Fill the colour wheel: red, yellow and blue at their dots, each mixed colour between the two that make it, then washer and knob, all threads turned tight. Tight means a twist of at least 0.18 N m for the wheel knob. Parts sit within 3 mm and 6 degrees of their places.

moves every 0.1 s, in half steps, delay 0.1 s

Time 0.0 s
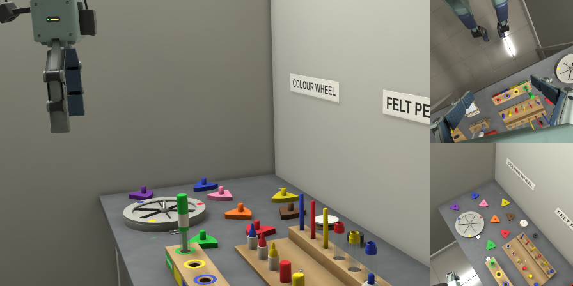C512 R442532463500600500493500600138e367417454

hold
B503501501
B511505505
B522511510
B533516515
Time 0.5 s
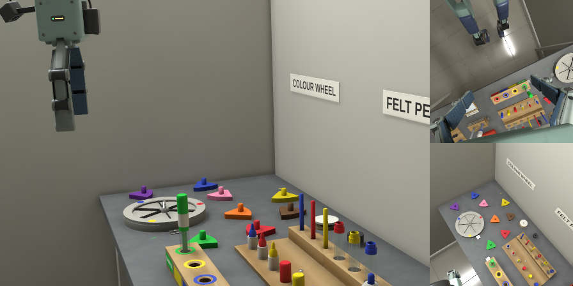C512 R445532465500600500492500600138e369417455

B542520519
B548524522
B553527524
B557529526
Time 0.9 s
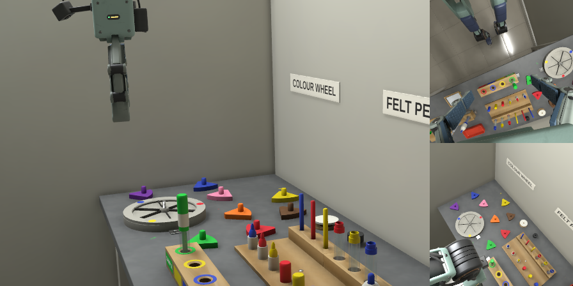C512 R462532483500600500486500599138e385417467

B557529527
B556528526
B552526524
B548523522
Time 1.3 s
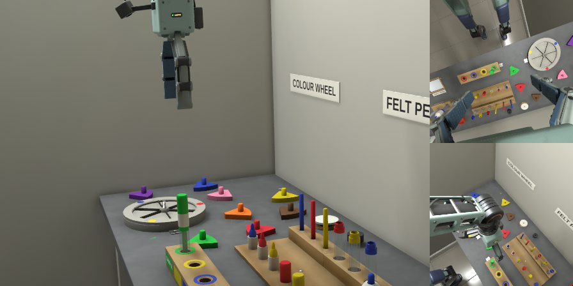C512 R482532508500600500478500598138e407417486

B541520519
B532516515
B521511510
B510505505
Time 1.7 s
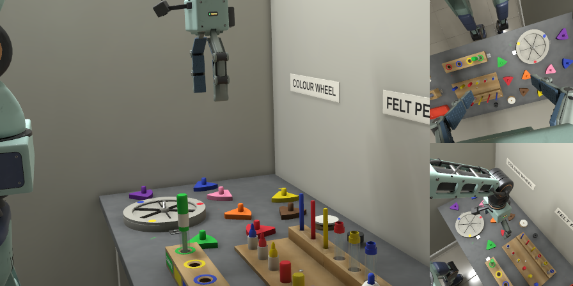C512 R495532526500600500473500596138e422417501

hold
hold
hold
hold
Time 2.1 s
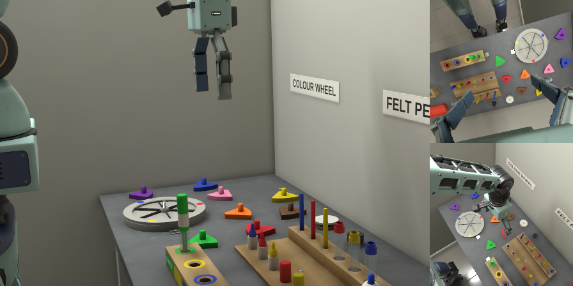C512 R496532527500600500472500596138e424417503

R502502501500502500493
R506512502500508500500
R511528504500520500472
R522554511500538500500
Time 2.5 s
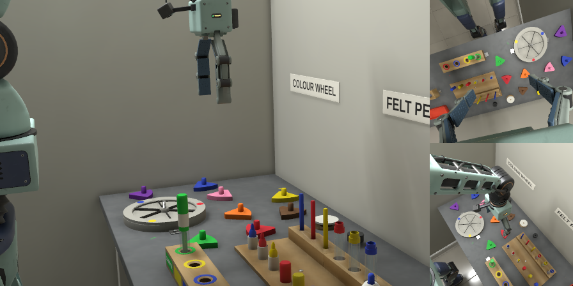C512 R496534527500600500477500597129e425418503

R531576515500554500460
R538590518500564500500
R540596518501570498462
R540598518501572498500
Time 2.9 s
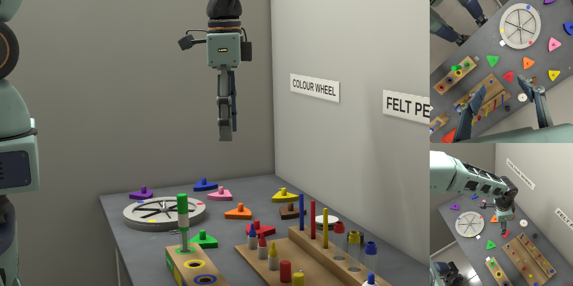C512 R504551531499600500519501598082e437423511

R539596520501572498463
R540598518501568498500
R536596517501560498481
R527590513501546498500
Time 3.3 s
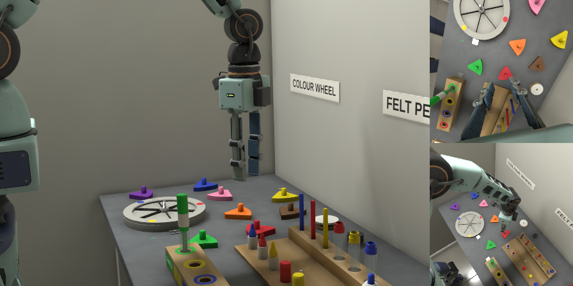C512 R512573534499600500566501575038e453436523

R518582509501532498496
R509558504501516498500
R504536501501506498500
R500516500
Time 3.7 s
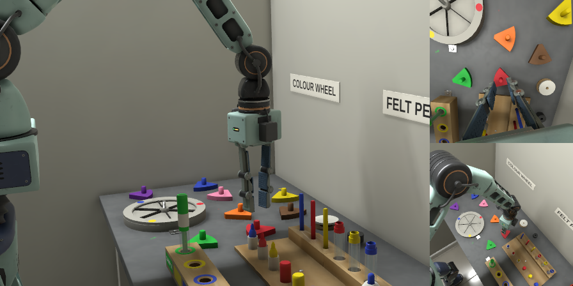C512 R516588536499600500580501560030e462448529

R500506500
hold
hold
R498506499
R499514497
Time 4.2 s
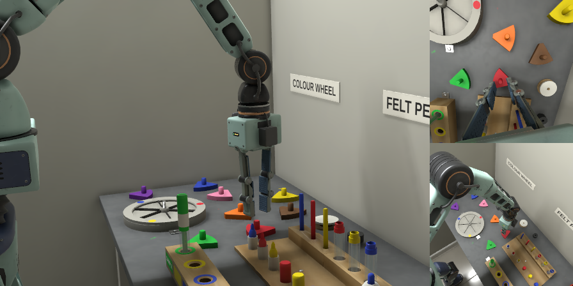C512 R516590536500600500580500559030e463450529

R499526497
R501532498
R498528499
R500518500
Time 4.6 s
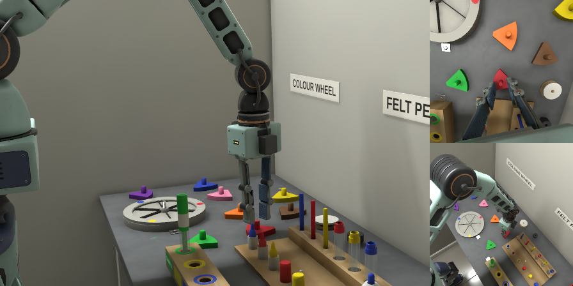C512 R515595536500600500580500560030e466453530

R500508500
hold
hold
R500500500500500500470
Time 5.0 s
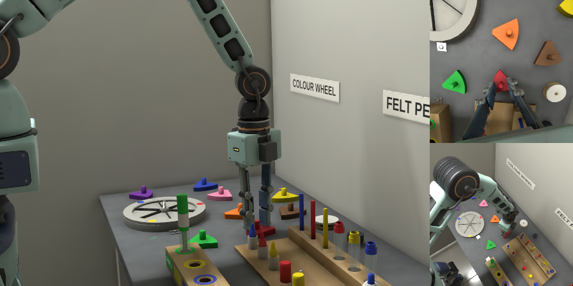C512 R515597536500600500580500560030e467454530

hold
hold
hold
hold
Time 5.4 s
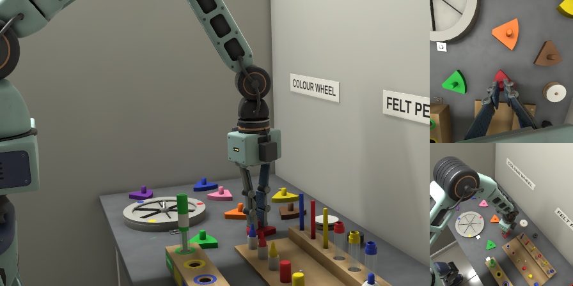C512 R515597536500600500580500560012e467454530

hold
hold
hold
R500486500
R500468500
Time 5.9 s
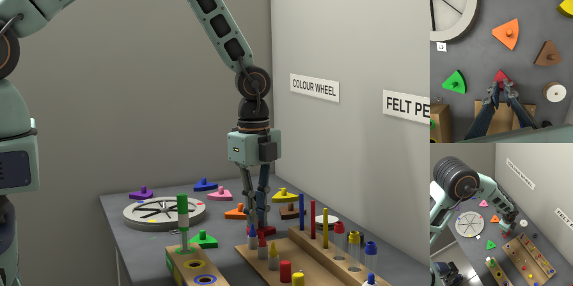C512 R515597536500600500580500560011e467454530

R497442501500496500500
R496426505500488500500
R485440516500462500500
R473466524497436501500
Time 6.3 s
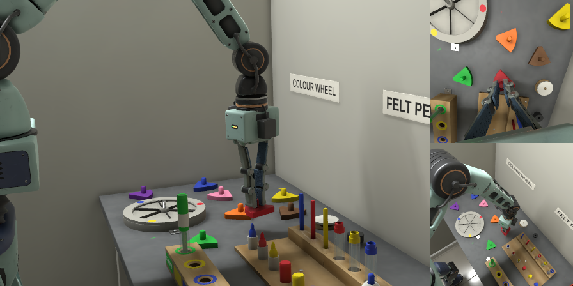C512 R515584536500600501575499566011e461447528

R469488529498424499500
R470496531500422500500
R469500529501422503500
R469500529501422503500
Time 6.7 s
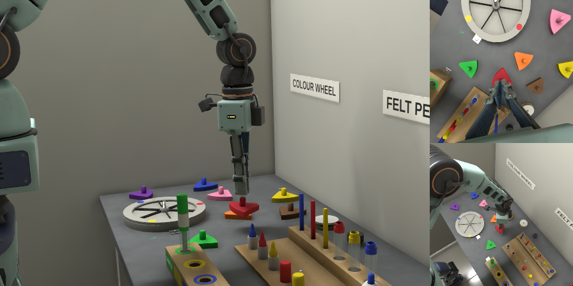C512 R508581543500600500527500596000e457442526

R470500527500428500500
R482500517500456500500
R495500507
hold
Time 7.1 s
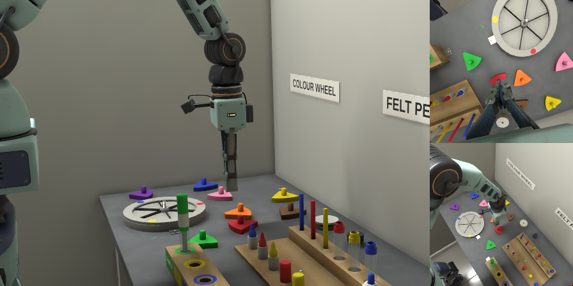C512 R503581547500600500485500599000e457440524

R500500500500500500510
R503506497500500500508
R507514494500502500522
R512526492500504500500
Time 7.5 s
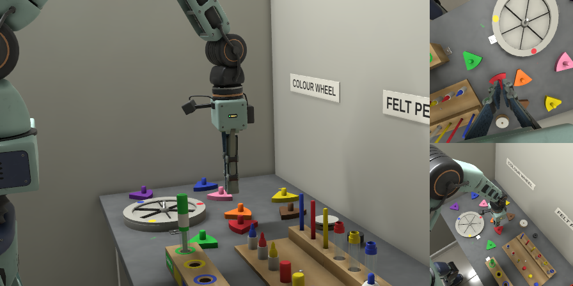C512 R504582547500600500485500599006e457441524

R517536490500504500522
R517532490500504500500
R511522494
R506510496501502498500
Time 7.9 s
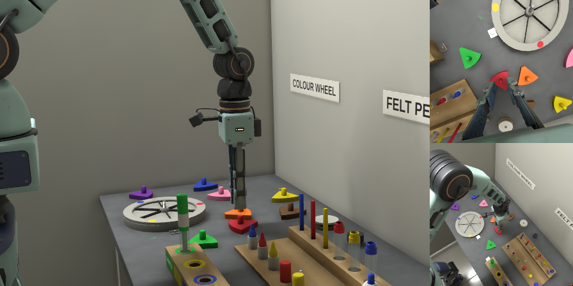C512 R507589545499600499488500599029e462446525

hold
R500500500
hold
hold
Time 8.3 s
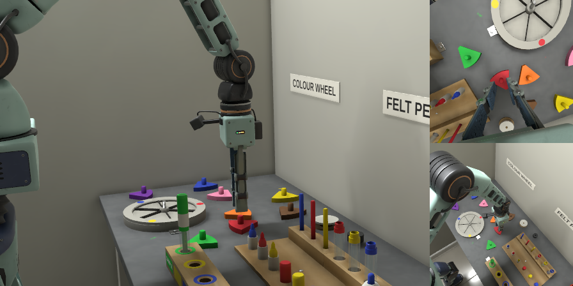C512 R507590545500600500489500599029e463447525

R500506500
R500512500
R500522500
R501530498
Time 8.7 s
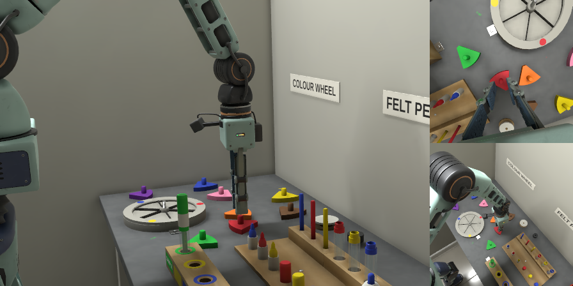C512 R507592545500600500489500599029e464447525

R501530498
R500520500
R497510501
R499504502
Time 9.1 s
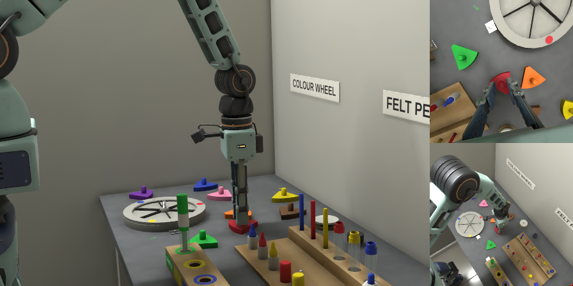C512 R507597545500600500489500599029e466451527

hold
R501500498500500500470
hold
hold
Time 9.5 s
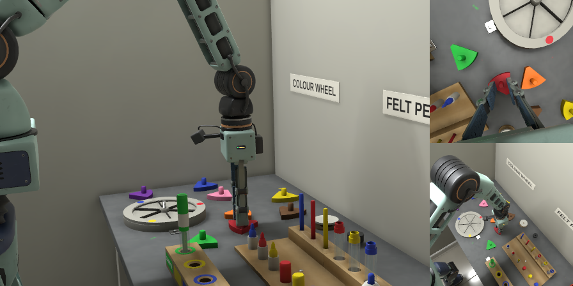C512 R507597544500600500489500599027e467452527

hold
hold
hold
hold
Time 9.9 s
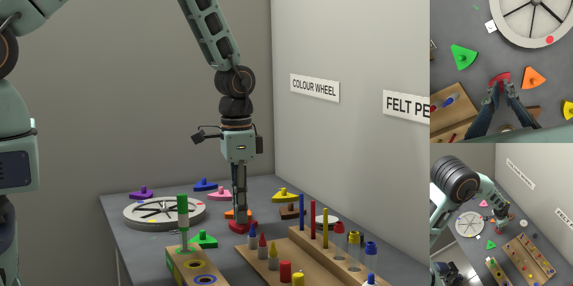C512 R507597544500600500489500599011e467452527

hold
R499486502
R499468502
R499442502500496500500
R497426503500486500500
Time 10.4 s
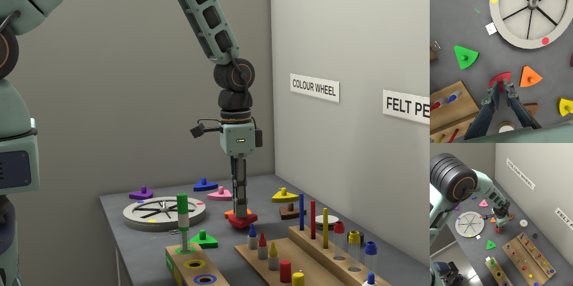C512 R507593545500600500488500599011e465449526

R487440512499462502500
R477466519499436502500
R473488524500424500500
R472496526500420500500
